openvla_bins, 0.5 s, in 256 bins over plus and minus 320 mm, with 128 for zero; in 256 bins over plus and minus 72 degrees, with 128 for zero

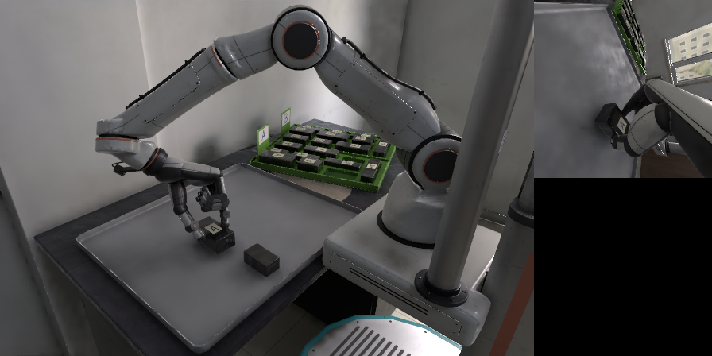R -131 116 889, 36 93 9, 71 -33 62, 29, tips 21 31 176, 21 101 178, 9 61 96, -14 57 86, -30 57 77. Camera 573, 0 -89 -46

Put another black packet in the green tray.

159 98 147 127 121 124 28 128 123 130 127 133 130 128 129 126 128 128 127 128 128 126
